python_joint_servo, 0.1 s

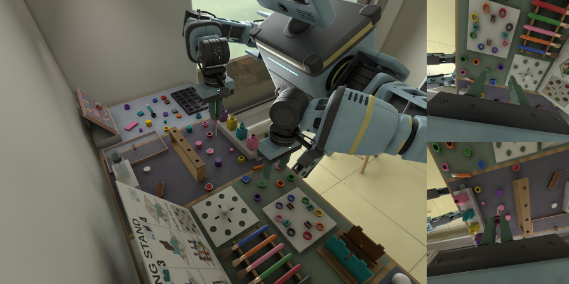R joints 137 5 -91 87 106 -91 -13, 468 49 217, 0 0 -100, 100 9 0, 11. L joints 151 66 -112 126 -77 88 -27, 410 303 172, 0 0 -100, 100 10 0, 48. Torso joints 345. Base. Camera 728 602 666, -30 -67 -68, -90 43 -3
right.servo_j([2.399, 0.087, -1.585, 1.517, 1.846, -1.594, -0.231])
right.gripper.move(0.011)
left.servo_j([2.633, 1.156, -1.952, 2.196, -1.350, 1.532, -0.478])
left.gripper.move(0.048)
torso.move(0.345)
base.move(0.000, 0.000, 0.000)

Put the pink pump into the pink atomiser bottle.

right.servo_j([2.410, 0.075, -1.549, 1.691, 1.868, -1.575, -0.041])
right.gripper.move(0.008)
left.servo_j([2.633, 1.156, -1.952, 2.196, -1.351, 1.531, -0.478])
